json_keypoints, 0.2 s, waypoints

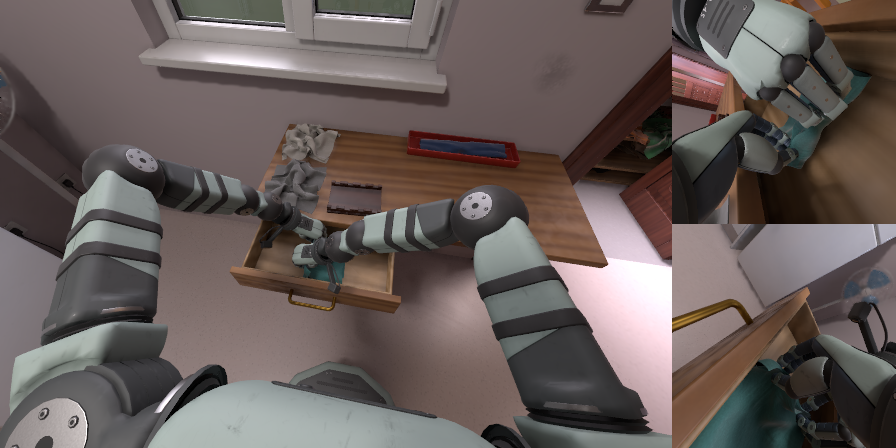R 427 149 745, 20 0 -98, 1 100 0, 0, tips 12 36 102, 19 48 105, 3 49 105, -11 45 103. L 511 150 745, 22 0 -98, 0 100 0, 1, tips 14 -36 103, 16 -50 105, 3 -48 105, -10 -45 100. Base. Head 10 55. Camera 125 16 1413, 56 10 -82, 17 -98 0
{"right": {"points": [403.1, 149.3, 863.1, 426.9, 139.0, 745.5, 427.1, 159.0, 745.5], "thumb": [11.9, 36.1, 102.3], "index": [18.5, 47.7, 104.6], "middle": [3.3, 48.7, 104.6], "ring": [-10.9, 44.9, 102.7]}, "left": {"points": [485.0, 150.4, 862.5, 510.9, 160.5, 745.3, 510.9, 139.7, 745.4], "thumb": [14.0, -35.6, 102.8], "index": [15.9, -50.1, 105.3], "middle": [3.4, -47.8, 104.9], "ring": [-10.1, -45.0, 100.5]}, "base": [0.0, 0.0, 0.000], "head": [0.175, 0.961]}

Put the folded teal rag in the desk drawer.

{"right": {"points": [403.7, 149.0, 862.8, 427.5, 138.8, 745.2, 427.7, 158.8, 745.2], "thumb": [15.6, 56.8, 91.7], "index": [17.2, 33.5, 98.4], "middle": [3.9, 41.7, 101.0], "ring": [-10.7, 44.4, 101.8]}, "left": {"points": [485.8, 149.9, 862.1, 511.6, 159.7, 744.9, 511.7, 139.7, 744.9], "thumb": [16.2, -56.7, 91.5], "index": [16.5, -33.3, 98.5], "middle": [3.5, -40.4, 101.8], "ring": [-9.9, -45.3, 100.8]}, "base": [-0.3, 42.0, 0.000]}
